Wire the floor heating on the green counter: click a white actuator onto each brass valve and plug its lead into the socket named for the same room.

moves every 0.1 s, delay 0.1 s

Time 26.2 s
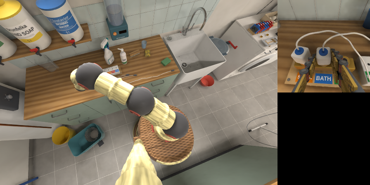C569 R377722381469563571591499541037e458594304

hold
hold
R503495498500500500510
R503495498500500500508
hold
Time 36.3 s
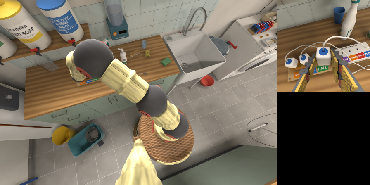C569 R401696378483573566598508517037e474563300

R488508513515485499500
R491510512513486500500
R494510510510488501500
R497510508507492500500
R499508506505494500500
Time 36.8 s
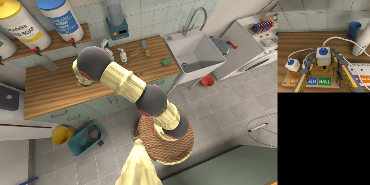C569 R394701384467558574592502540037e471572303

R501505503
R503504500
hold
hold
hold
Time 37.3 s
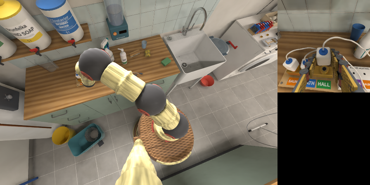C569 R393704385464556575590500543037e470576305

R502503500
R502509500
R501520500
R500525501501500501500
R501528500
R501524500
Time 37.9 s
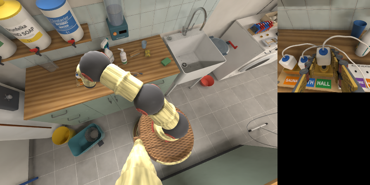C569 R393711386464556575590500543037e467582306

R501518499
R502514499
R502513498
R502517499
R502520500
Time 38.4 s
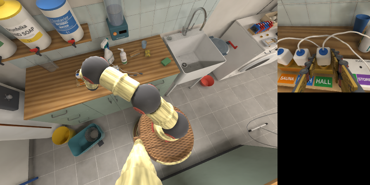C569 R392720386463554575590501543037e464590308

R502517500
hold
hold
R503510500
R503505500
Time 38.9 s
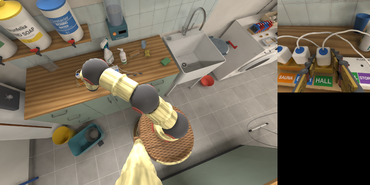C569 R391722388463554576590500543037e461594310

R503501500
R503497500
R503496500
hold
hold
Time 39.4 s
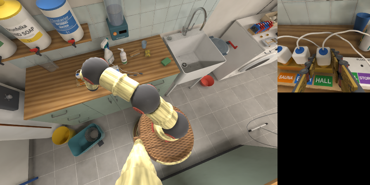C569 R393722386464555575590500543037e464591308

R503496499500500500510
R503496499500500500508
hold
hold
R502497499
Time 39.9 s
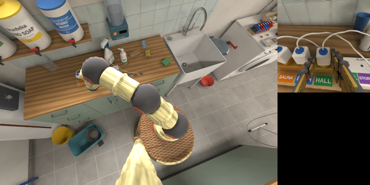C569 R394722386464555575590501543040e465591308

hold
R501497498
R503494494
R507490489
R511486483499502502500
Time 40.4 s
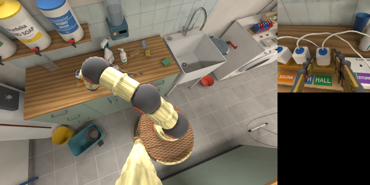C569 R394721385464555575590500543045e465590307

R513484482498505504481
R514485483497509507500
R515489487497513509500
R515491491497515511500
R516493494497516512500
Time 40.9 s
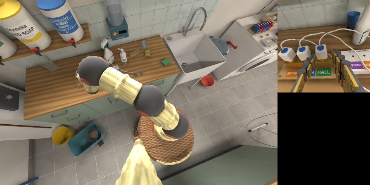C569 R399715378467555577594510533045e466583302

R517493496497517513500
R518495496496517513500
R518494498497517513500
R518494499497517512500
R518495499498517512500
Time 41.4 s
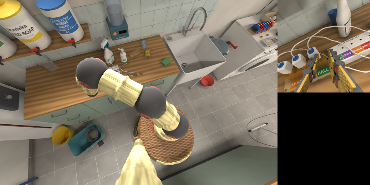C569 R407712376478554581595532504026e466581299

R518496499498517512500
R518497500498517512500
R517496501498517512500
R518496501499517512500
R518496500499518512500
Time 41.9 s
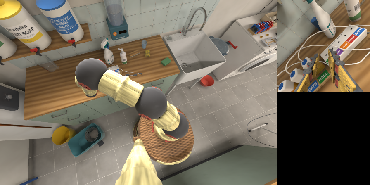C569 R415711376491554584583551476026e467580298

R518496501499518512500
R518496501500517512500
R518497502500517512500
R518497502500517512500
R517496503500518512500
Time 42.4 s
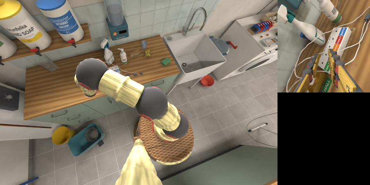C569 R424711377505554584560565454026e467580298

R519498502500518512500
R518498503500518512500
R518497503500517511500
R518496503501517511500
R518497503501518511500
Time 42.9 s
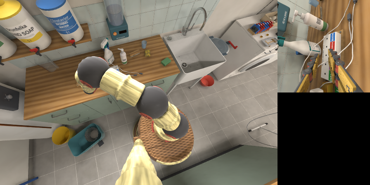C569 R432710379519557580529575440026e468579300

R518498503501518512500
R518498503501518512500
R519498503502518511500
R518498504502518511500
R518499504502518511500
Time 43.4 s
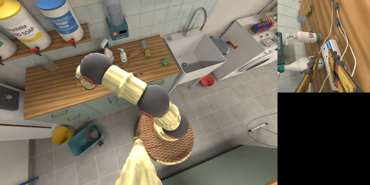C569 R440710381531560573494578438026e470579302

R519498504501518511500
R519498503501518511500
R518497504502517511500
R518498504503518510500
R518498504503518510500
